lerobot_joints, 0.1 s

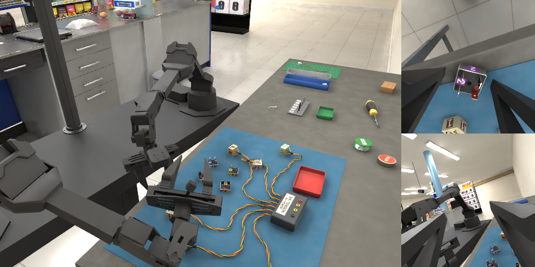R joints 23 55 57 106 103 74, 479 -84 184, -46 82 33, 86 51 -6, 50. L joints 67 48 51 -12 72 44, 327 -57 16, 24 -6 -97, 42 90 5, 52. Camera 824 -478 575, -54 66 -52, 78 63 0
{"right_j1.pos": 23.0, "right_j2.pos": 55.2, "right_j3.pos": 56.8, "right_j4.pos": 105.7, "right_j5.pos": 102.7, "right_j6.pos": 74.5, "right_grip.pos": 76, "left_j1.pos": 67.1, "left_j2.pos": 48.3, "left_j3.pos": 51.3, "left_j4.pos": -12.1, "left_j5.pos": 72.3, "left_j6.pos": 44.5, "left_grip.pos": 79}

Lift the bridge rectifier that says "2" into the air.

{"right_j1.pos": 23.0, "right_j2.pos": 55.2, "right_j3.pos": 56.8, "right_j4.pos": 105.7, "right_j5.pos": 102.7, "right_j6.pos": 74.5, "right_grip.pos": 76, "left_j1.pos": 67.1, "left_j2.pos": 48.3, "left_j3.pos": 50.8, "left_j4.pos": -12.0, "left_j5.pos": 72.8, "left_j6.pos": 44.3, "left_grip.pos": 79}
